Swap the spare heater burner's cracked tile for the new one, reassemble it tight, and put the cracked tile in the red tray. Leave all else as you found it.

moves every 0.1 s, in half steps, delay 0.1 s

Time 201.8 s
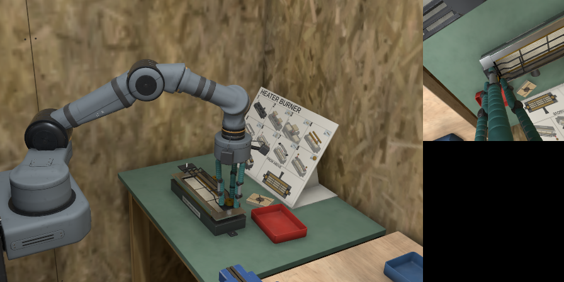C524 R522685558500600500422500563035e465595552

R499500499500380500500
R500502500500380500500
R500500500500380500500
R500500500500378500500e500494500
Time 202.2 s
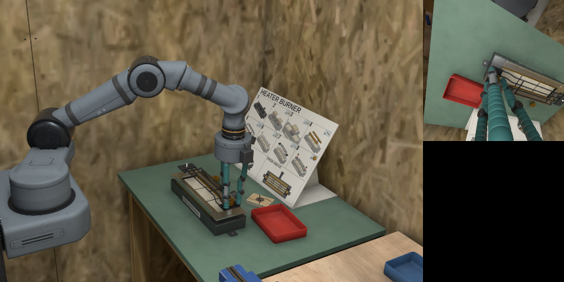C524 R522685558500600500402500479035e465593552

R500500500500378500500
R500500500500380500500
R500500500500380500500
R500500500500380500500
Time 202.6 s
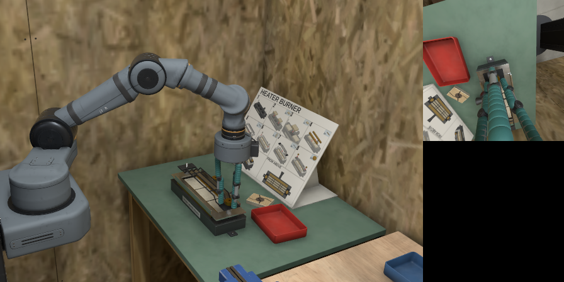C524 R522685558500600500456500410035e466591552

R500500500500380500500e501492499
R500500500500380500500
R500500500500378500500
R501498499500380500500
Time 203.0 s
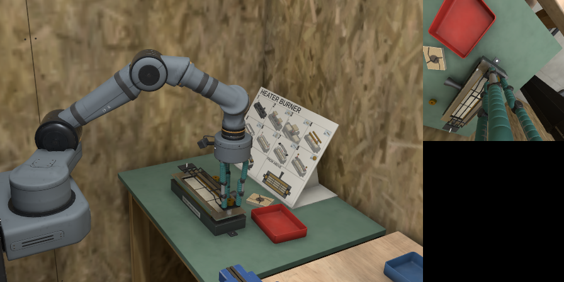C524 R521685558500600500543500410035e467589552

R500500500499380501500e501494501
R500500500499380499500
R499500501499388499481
R500502500500424500500
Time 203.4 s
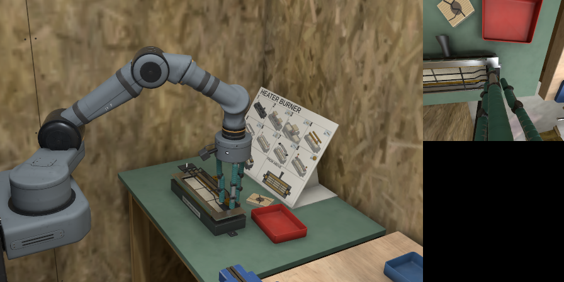C524 R522685558500600500597500476035e467587552

R501500499500468500500
R500500500500492500500
hold
hold
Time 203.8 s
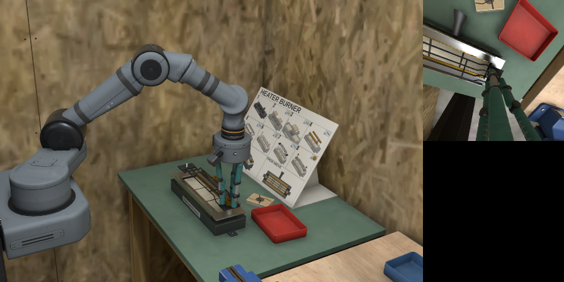C524 R521685558500600500599500512025e468586552

R503500500500550500500
R503498500500600500500e496510501
R503498500500622500500
R501498501500622500500
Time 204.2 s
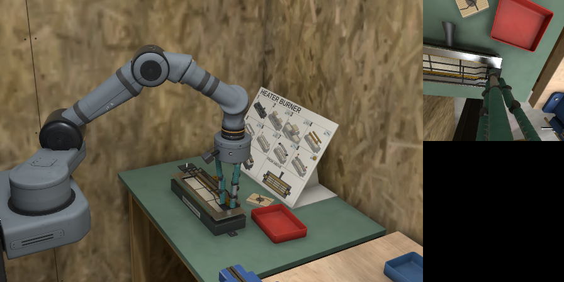C524 R521685558500600500597500477024e467587552

R501498501500622500500
R501498501501622499500e496516501
R501498501501622499500
R501498501501622499500
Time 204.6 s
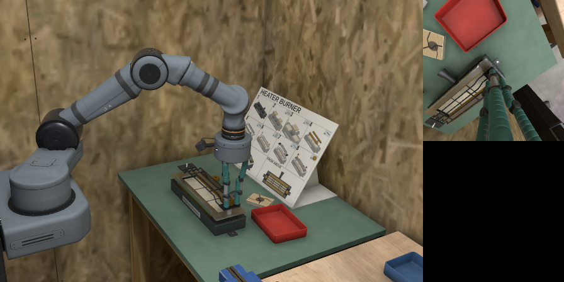C524 R521685558500600500542500409024e467589552

R501498501501622499500
R501498501501622499500
R501498501501620499500e494514500
R501498501501620499500
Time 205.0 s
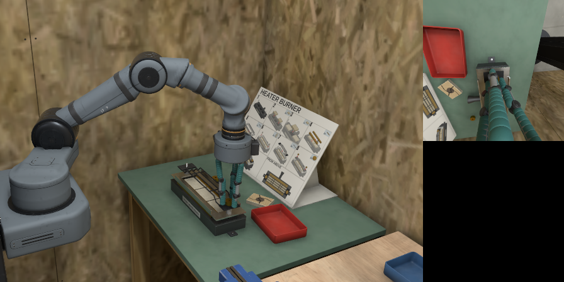C524 R521685558499600499455499411024e466591552

R501498501501622499500
R503498503501620499500
R503498503501620499500
R503498503501622499500
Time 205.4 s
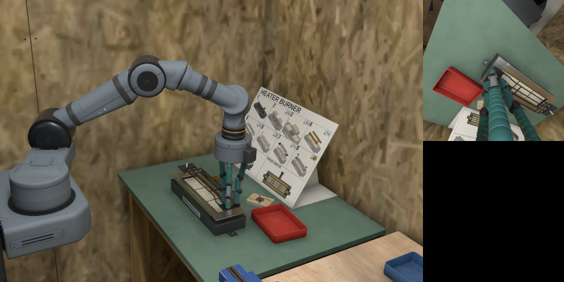C524 R521685558499600500402499480024e466593552

R503498503501620499500
R503498503501620499500
R503498503501620499500
R503498503501620499500
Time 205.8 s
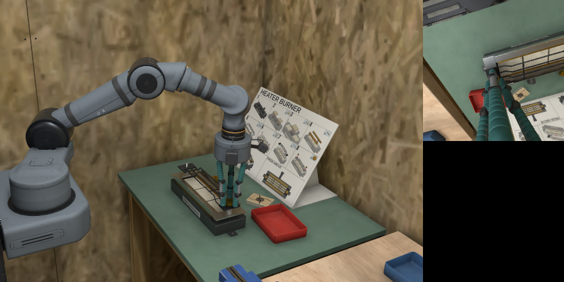C524 R521685558499600500424499564024e465595552

R504498501501620499500
R504498501500612500500
R504498501499570499500e494524500
hold
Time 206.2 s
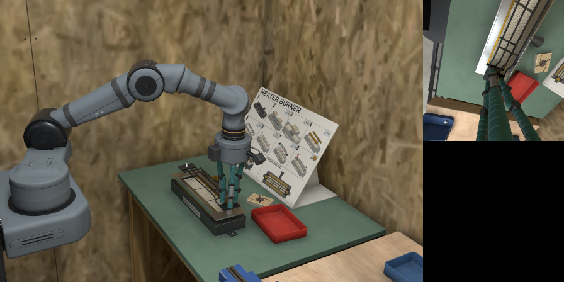C524 R521686558499600500501500600024e465596552

hold
hold
R504498501501500499514
hold
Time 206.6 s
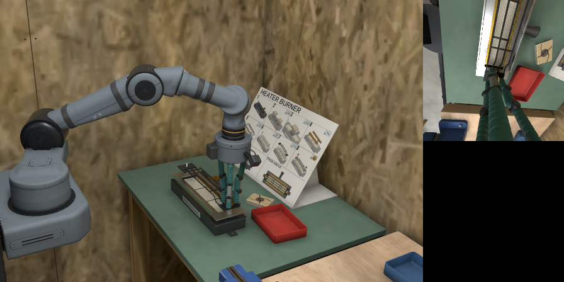C524 R521686558499600500512500599024e464599552

hold
R500500503
hold
hold
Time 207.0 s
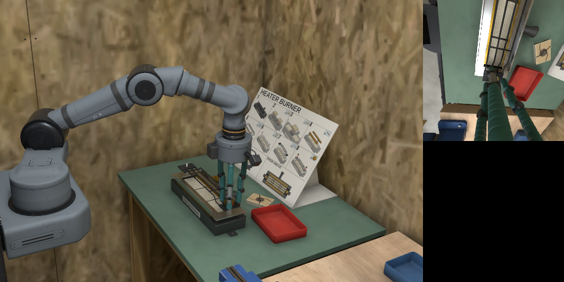C524 R522685558500600500512500599039e464599552

R500490500500498500500
R500470503500496500500
R498462510500480500500
R495466524499452499500
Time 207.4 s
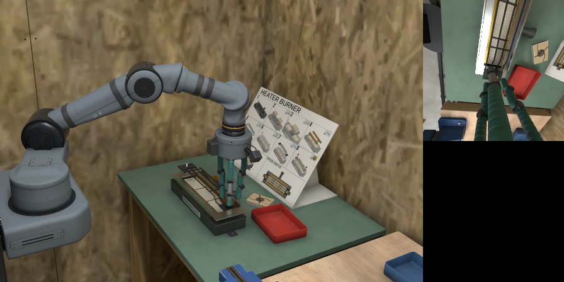C524 R522681559500600501509499600039e464597552

R495478541497426500500
R494484554499406501500
R494490559500394500500
R494492559500390500500e495496530
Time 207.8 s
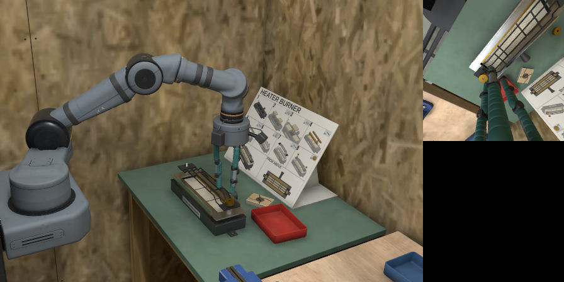C524 R520677568500600500452500588039e463593556

R492496558500390500500
R494498562500388500500
R495502561500390500500
R494502559500392500500
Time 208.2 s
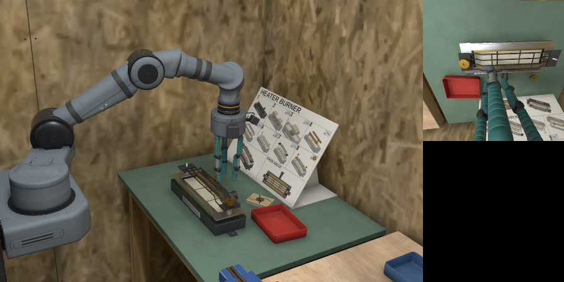C524 R519676581500600499403500523039e463592563

R492504558500392500500
R492506558500392500500
R495508558501392501500e504510527
R495508561503390500500
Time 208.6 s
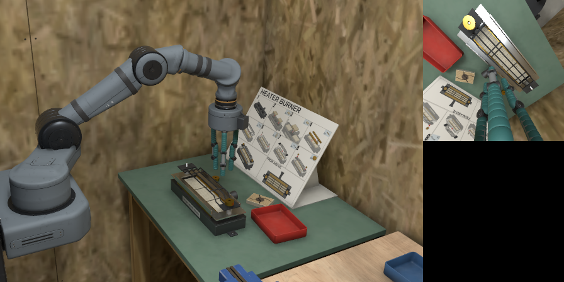C524 R517677594500600499416499445039e463591570

R494510559501390499500
R494512559500390500500
R494514559500392500500
R495516558501390501500
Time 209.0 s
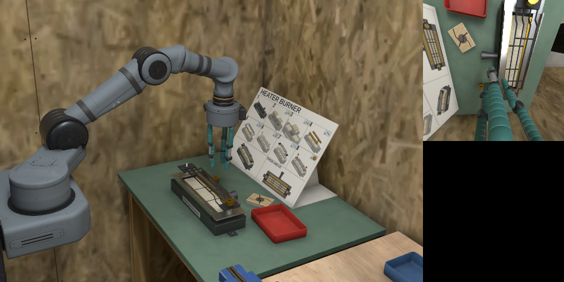C524 R515679606500600499483499401039e465593577

R494520559503390500500
R494522559501390499500
R494528559501392499500e509530533
R495534561500392500500
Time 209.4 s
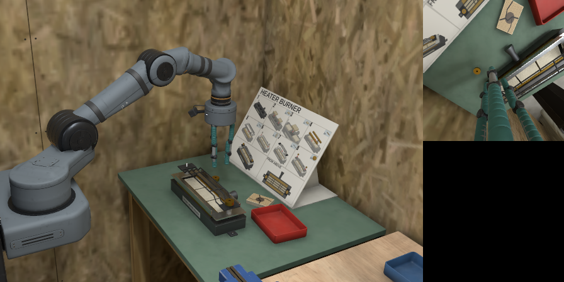C524 R514684619500600499561499421039e468596583

R496546557500398500500
R497558551503408500500
R497558537503432500500
R500550520503464500500
